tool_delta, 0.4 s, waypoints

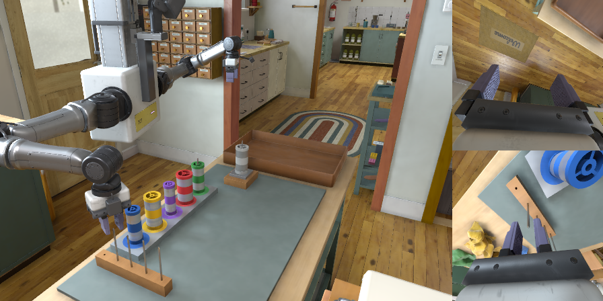R -289 531 734, 0 100 0, 80 0 60, 24. L 34 378 1817, 0 100 0, -21 0 -98, 94. Base. Camera 1513, 0 40 92, 100 0 0

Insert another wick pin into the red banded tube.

R500500518500500500478
